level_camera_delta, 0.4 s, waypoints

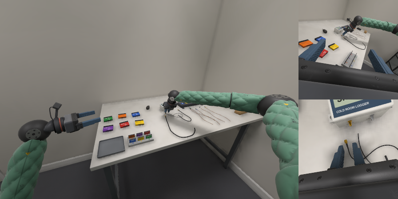R 165 482 802, -13 90 41, 95 0 31, 22. L -281 294 440, 77 8 63, 64 -14 -76, 110. Camera 521, 0 41 91, 100 0 0

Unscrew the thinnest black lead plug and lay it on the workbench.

R515441453518500506534 L500500499500500500500
